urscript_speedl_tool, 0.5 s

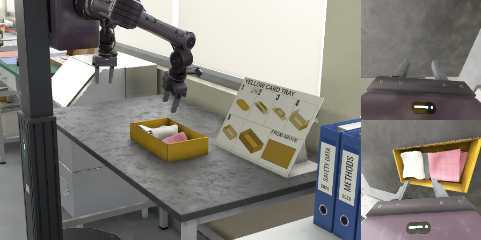R -39 539 2092, -21 91 36, 46 42 -78, 60. L -366 572 2660, -8 100 -4, -86 -9 -51, 59. Base. Camera 1523, 0 28 96, 100 0 0

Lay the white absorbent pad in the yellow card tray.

halt
